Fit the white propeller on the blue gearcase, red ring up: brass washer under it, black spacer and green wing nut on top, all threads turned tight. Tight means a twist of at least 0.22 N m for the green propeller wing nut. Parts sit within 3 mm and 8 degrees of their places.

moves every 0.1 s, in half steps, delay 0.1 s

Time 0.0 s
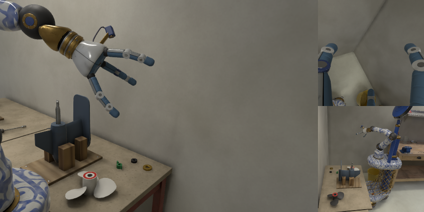C516 R485531392587550502508491401142t500418647i571541647m429541647e350500384

hold
Rt500506500i495497500m505497500
Rt500512500i490494500m510494500
Ri490494500m510494500
Rt500509499i491495499m509495499
Rt500506500i491495500m509495500
Rt500506500i490495500m510495500
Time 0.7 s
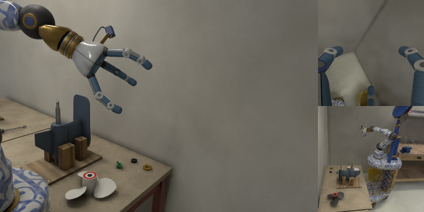C516 R485531392587550502508491401122t500430647i560534647m440534647e350500384

Rt500506500i490494500m510494500
Rt500507500i490494500m510494500
Rt500507500i490494500m510494500
Rt500508500i490494500m510494500
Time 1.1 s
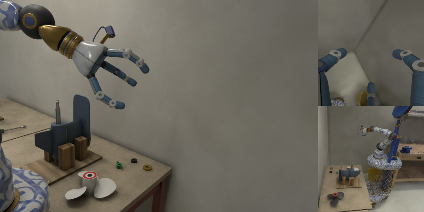C516 R485531392587550502508491401097t500439647i547527647m453527647e350500384

Rt500508500i490494500m510494500
R501500497t500509500i490494500m510494500
R505502490497500502500t500509500i496497500m504497500
R514506477489500504500t500509500i495497500m505497500
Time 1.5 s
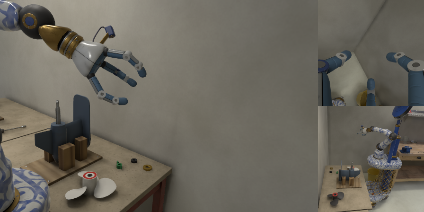C516 R485531392586550502508491401072t500449647i536520647m464520647e350499384

R522510463481498507500t500512500i496498500m504498500
R528514450476496510500t500502500i496498499m504498499
R534520440471494513500t500511498i484491495m516491495
R536528436464490517500t500503500i499500500m501500500
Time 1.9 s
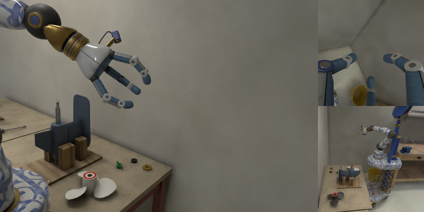C516 R490534383583556496512476404060t500459647i531518646m469518646e359492383

R536538443460484522500t500507499i494496499m506496499
R536550462455476527500t500500501i507504502m493504502
R535562495452464533500
R531574533450452537500
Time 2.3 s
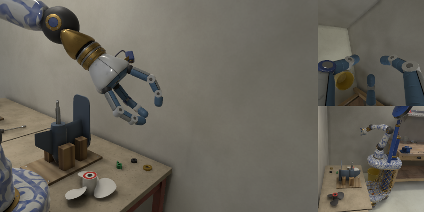C516 R498544373573568489533451419050t500465646i527516646m473516646e375483379

R528580558453440538500e603466461
R523582570454432540500e614472457
R520584576454428537500
R516586584457424533500
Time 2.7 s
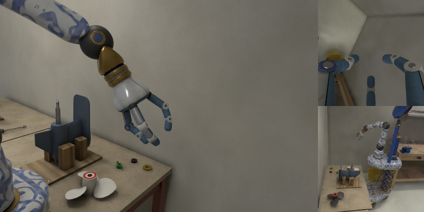C516 R503562385555583491577446466056t500464647i531518646m469518646e400477372

R511586592460418531500
R507584596464414529500
R503582601468414524500e633530492
R497578607472414519500e631542496
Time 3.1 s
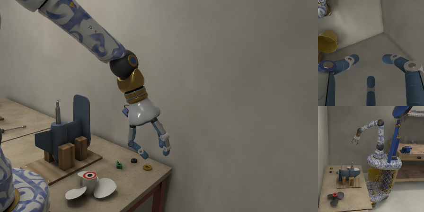C516 R505579403540591493589463527056t500464647i531518646m469518646e422479369

R493576612479414515500e626552504
R488572612484418512500e617562511
R484566613488422507500e609572514
R480562615493426504500e600580519
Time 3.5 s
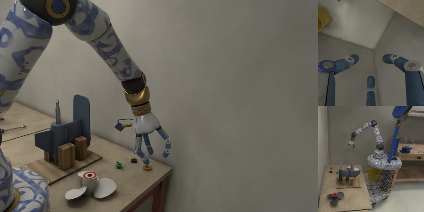C516 R503597431531595500549484585056t500464647i531518646m469518646e456494371

R477556609498432501500e588584522
R476550603502438499500e574586523
R474544597503444498500e564586525
R475538590505452497500e555586525
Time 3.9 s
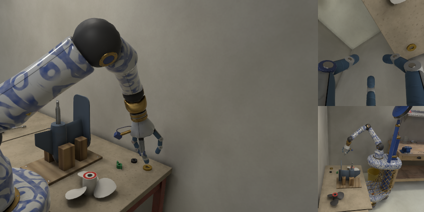C516 R498608452527596511507487599056t500464647i531518646m469518646e470509375

R476534580505458497500e545584524
R479530569507466496500e534576522
R481528561507472496500e526568520
R485524549507476496500e519560516
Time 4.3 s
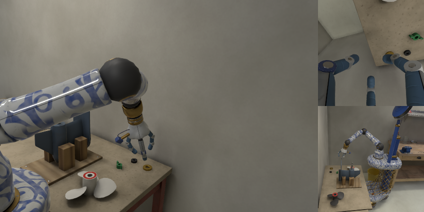C516 R493616471524595522474484595056t500464647i531518646m469518646e481527381

R487520540505480497500e514552512
R491514531505486497500e511542510
R493510523503490498500e508534509
R494508513502494499500e504516502
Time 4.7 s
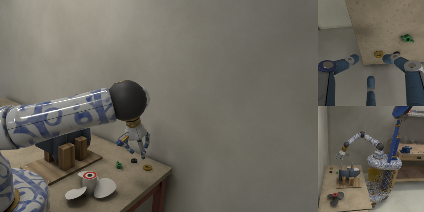C516 R490620481522593529460482590056t500464647i531518646m469518646e484539385

Re501506502
hold
hold
B500501499
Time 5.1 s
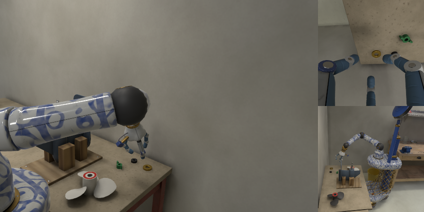C516 R490621482522593530457482588056t500464647i531518646m469518646e484542386

B503508491
B507521475
B512535459
R498500504 B517545447
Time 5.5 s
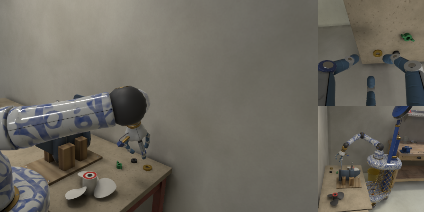C516 R492621482523593529462481591056t500464647i531518646m469518646e481542386

B520551440
B520551439
B517546445
B514538454
